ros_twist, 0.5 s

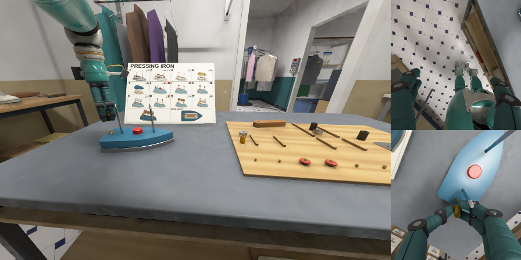R 614 -206 98, -1 0 -100, -97 26 1, 9, tips 0 -13 145, 12 13 146, -12 12 146. L 338 155 308, 0 0 -100, 0 -100 0, 126, tips 0 75 145, 12 -74 147, -12 -74 147. Base. Head -52 23. Camera 165 -73 212, 57 -72 -39, -78 -62 0

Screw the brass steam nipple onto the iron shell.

right_twist: {linear: {x: 0.001, y: 0.002, z: -0.052}, angular: {x: -0.07, y: -0.03, z: 0.00}}
right_gripper: {position: 0.000}
right_thumb: {thumb_x: 0.000, thumb_y: 0.000, thumb_z: 0.000}
right_index: {index_x: 0.000, index_y: 0.000, index_z: 0.000}
right_middle: {middle_x: 0.000, middle_y: 0.000, middle_z: 0.000}
left_twist: {linear: {x: 0.000, y: 0.000, z: 0.000}, angular: {x: 0.00, y: 0.00, z: 0.00}}
left_gripper: {position: 0.126}
left_thumb: {thumb_x: 0.000, thumb_y: 0.000, thumb_z: 0.000}
left_index: {index_x: 0.000, index_y: 0.000, index_z: 0.000}
left_middle: {middle_x: 0.000, middle_y: 0.000, middle_z: 0.000}
cmd_vel: {linear: {x: 0.000, y: 0.000}, angular: {z: 0.000}}
head: {pan: 0.00, tilt: 0.00}
